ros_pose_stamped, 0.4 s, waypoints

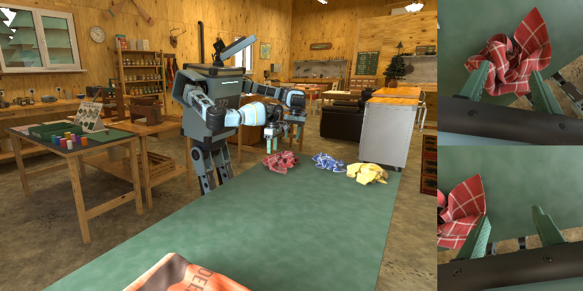R 463 -129 956, 0 0 -100, 0 -100 0, 60. L 485 73 986, 0 -21 -98, -74 -66 14, 57. Base. Camera 1030 -1325 1374, -59 76 -29, 79 61 -2
right_pose: {position: {x: 0.4626, y: -0.1293, z: 0.9563}, orientation: {x: -1.000, y: 0.000, z: 0.001, w: 0.000}}
right_gripper: {position: 0.0595}
left_pose: {position: {x: 0.4846, y: 0.0729, z: 0.9861}, orientation: {x: 0.910, y: -0.400, z: 0.042, w: 0.098}}
left_gripper: {position: 0.0565}
base: {forward: 0.0000, left: 0.0000, turn_left: 0.000}

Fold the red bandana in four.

right_pose: {position: {x: 0.4732, y: -0.1065, z: 0.9295}, orientation: {x: -1.000, y: 0.002, z: -0.001, w: 0.001}}
right_gripper: {position: 0.0515}
left_pose: {position: {x: 0.4995, y: 0.0724, z: 0.9525}, orientation: {x: 0.854, y: -0.504, z: 0.071, w: 0.109}}
left_gripper: {position: 0.0495}
base: {forward: -0.0001, left: 0.0001, turn_left: 0.000}
